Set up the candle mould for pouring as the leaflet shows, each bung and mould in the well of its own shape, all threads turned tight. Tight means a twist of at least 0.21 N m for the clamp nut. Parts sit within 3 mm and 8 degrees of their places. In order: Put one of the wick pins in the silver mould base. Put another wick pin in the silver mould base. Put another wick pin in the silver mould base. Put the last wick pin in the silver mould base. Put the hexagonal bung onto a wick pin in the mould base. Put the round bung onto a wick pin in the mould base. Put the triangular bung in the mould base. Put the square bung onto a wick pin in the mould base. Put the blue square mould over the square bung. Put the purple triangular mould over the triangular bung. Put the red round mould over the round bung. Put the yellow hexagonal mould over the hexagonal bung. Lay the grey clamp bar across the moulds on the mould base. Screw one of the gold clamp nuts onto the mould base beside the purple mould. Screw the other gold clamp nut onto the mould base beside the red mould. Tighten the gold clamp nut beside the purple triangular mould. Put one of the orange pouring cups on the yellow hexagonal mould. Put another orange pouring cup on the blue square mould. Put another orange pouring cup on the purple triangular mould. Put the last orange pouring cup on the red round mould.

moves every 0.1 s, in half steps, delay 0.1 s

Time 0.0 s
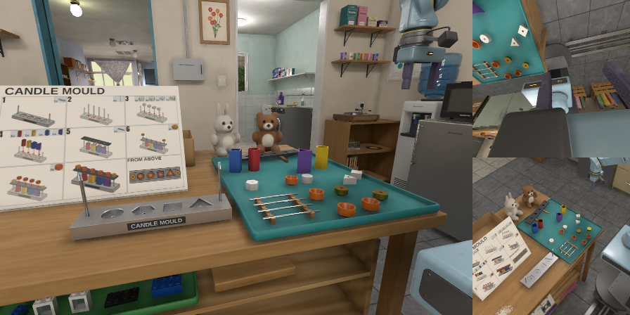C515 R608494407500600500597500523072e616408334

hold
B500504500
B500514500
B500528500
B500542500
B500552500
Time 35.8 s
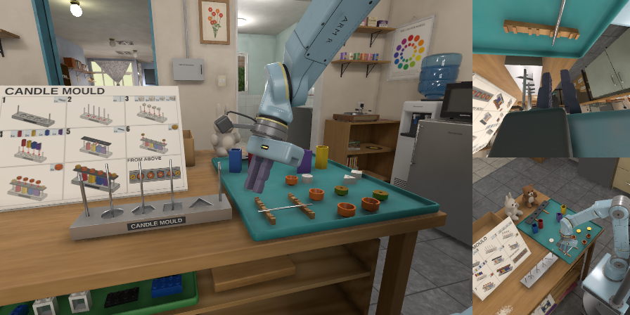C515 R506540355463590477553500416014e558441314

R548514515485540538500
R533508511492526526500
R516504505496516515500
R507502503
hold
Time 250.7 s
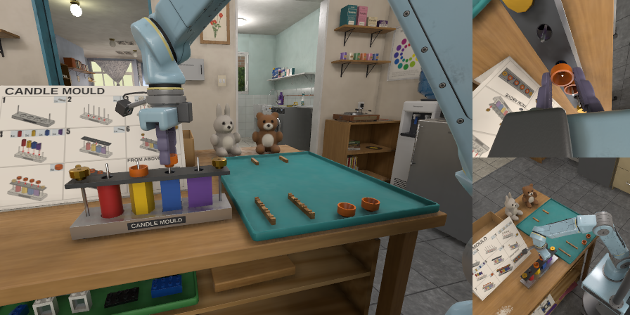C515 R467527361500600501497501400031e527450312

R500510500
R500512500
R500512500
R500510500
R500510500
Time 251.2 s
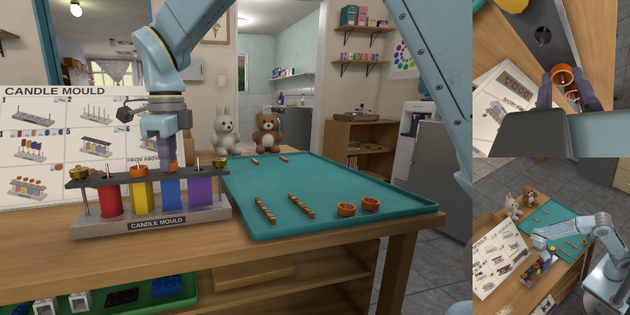C515 R467530361500600501498501400031e526451312

R500508500
hold
hold
R500502500500500500510
R500502500500500500507
hold
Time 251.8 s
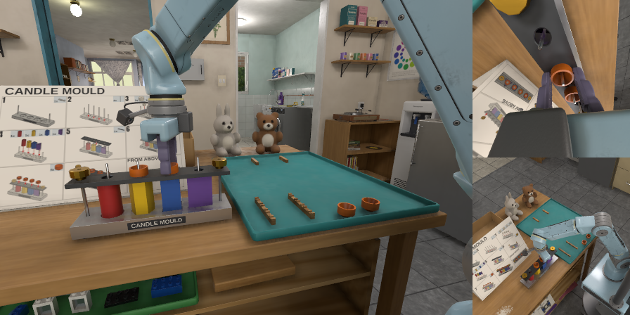C515 R467531361500600501497501400033e526451312

hold
hold
hold
R500482503
R504462505500498500500
R525446504500488500500
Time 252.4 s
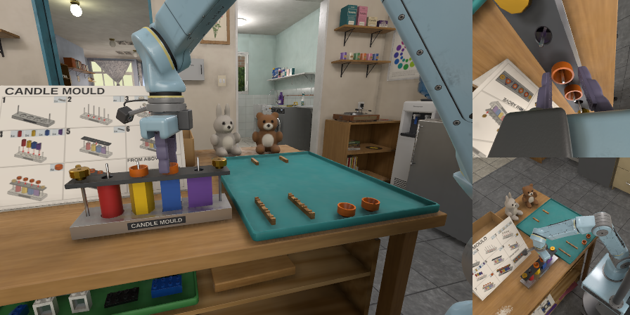C515 R466528362500600501498501400038e526451312

R550442501500476500500
R579460500500464500500
R598486499500456500500
R608512499500454500500
R612528498499454498500
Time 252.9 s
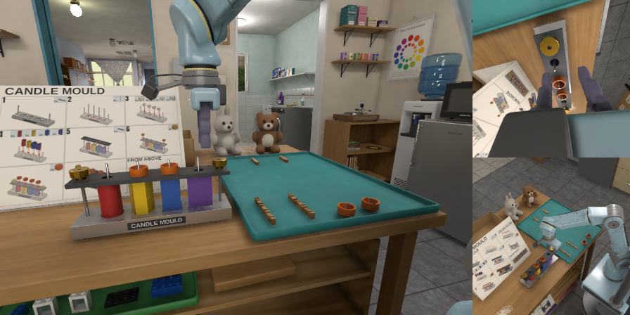C515 R485519362499600501527501404038e541444309

R612536498499454498500
R610538499500454500500
R611536496500454500500
R606534497499456498500
R605534498499458498500
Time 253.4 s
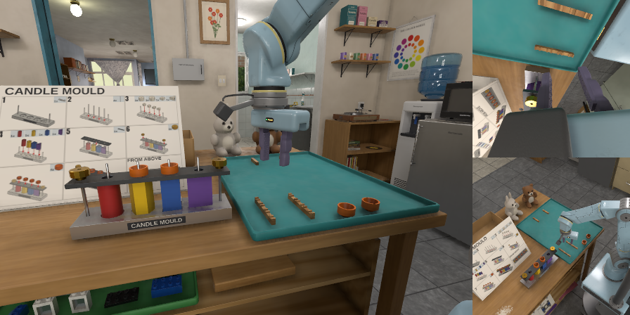C515 R516529362499600500565501424038e558440305

R602534501500460500500
R596532500502464499500
R592532498502466499500
R588530498499470498500
R583530499499472498500
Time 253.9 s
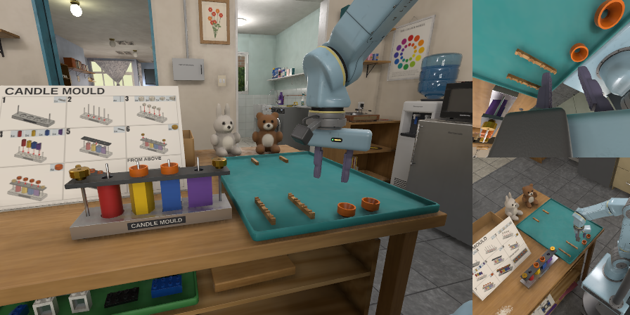C515 R542538362499600500588501452038e568439301

R574528501500474500500
R570524498502478499500
R553518499502484499500
R532512499500490500500
R513506501499494498500
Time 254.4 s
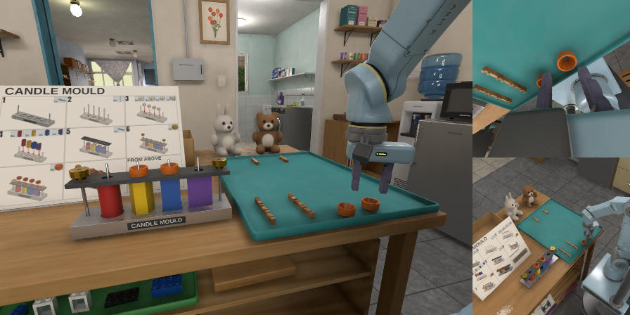C515 R560544362499600500596501470038e570439301

hold
hold
R500500500
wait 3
R500508500
R502518499
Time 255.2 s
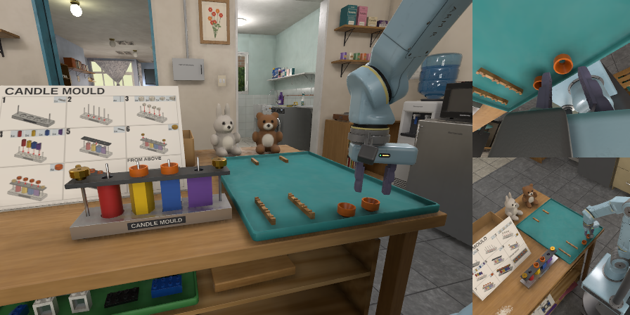C515 R561544362500600500596500472038e570439302

R502526499
R503528498
R504522499
R504516499
hold
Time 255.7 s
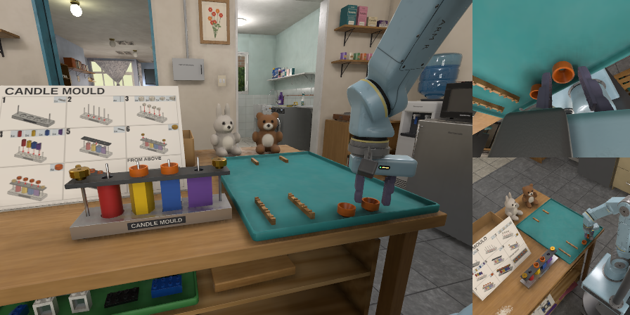C515 R562551362500600500596500472038e567439307

hold
hold
R500500500500500500490
hold
hold
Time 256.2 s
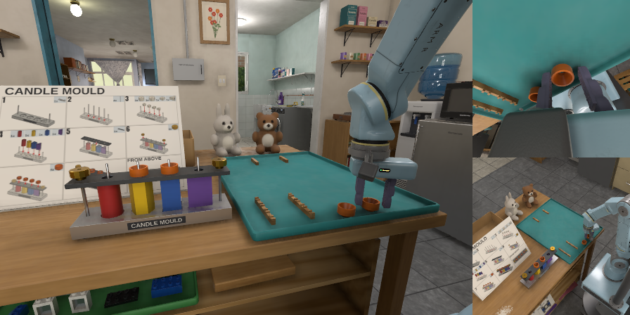C515 R562552362500600500596500472038e566439307

hold
R500500500500500500494
hold
hold
R493482500500496500500
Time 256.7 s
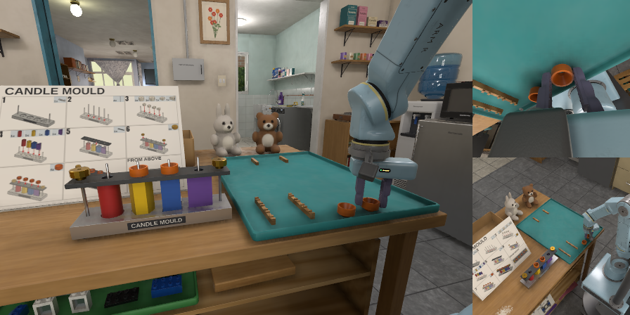C515 R562552362500600500596500472031e566439307

R480462500500488500500
R450442499500470500500
R420432499500452500500
R400436495500442500500
R393448496500438500500
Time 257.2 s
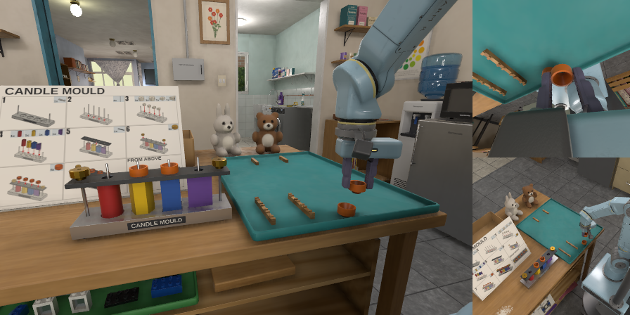C515 R552540361500600500600500493031e571439300

R387456498500438500500
R383458496501438502500
R383458496500440503500
R384458497498438501500
R383460498500438500500
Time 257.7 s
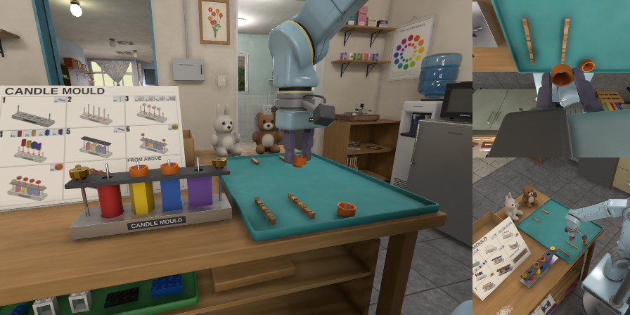C515 R521527360500600501587499549031e565439301

R383460496501438502500
R388464495501442502500e438512517
R392474497501446502500
R402494497500454500500
R421512500498466501500
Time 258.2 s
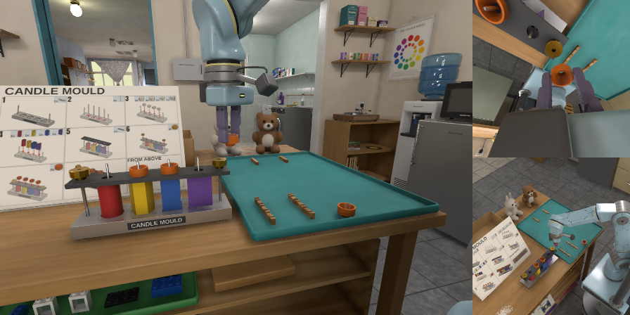C515 R490517358500600501547499588031e549442306

R441518501500476503500
R466516500501488502500
R487508499500496500500
hold
hold
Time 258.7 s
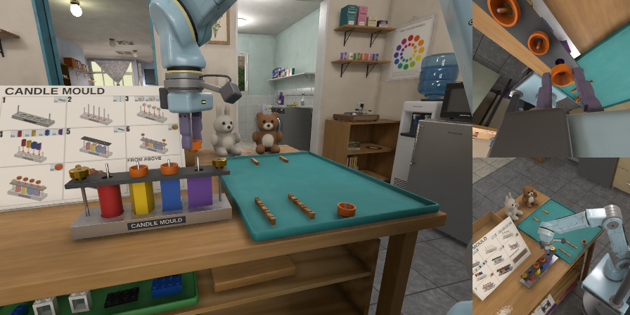C515 R476520357500600501528499596031e539445310

R501500502
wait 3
R502502499
R504504499
R507506500
R509506499
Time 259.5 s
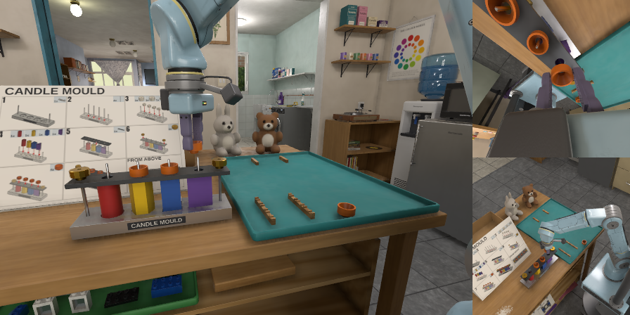C515 R477521357500600501529499596031e539445310

R508508497
R506508498499500498500
R504510499
R502510499
R500510500
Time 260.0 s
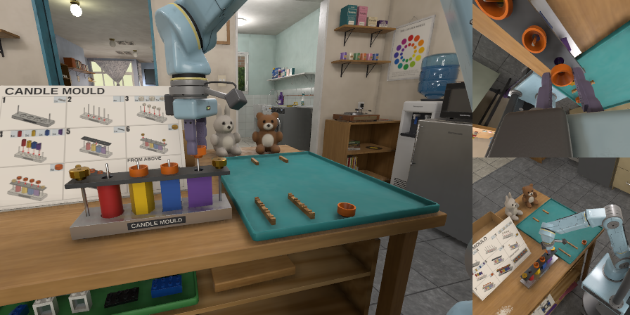C515 R478523357500600500529500596031e540445310

R500510500
R500512500
R500510500
R500510500
R500510500
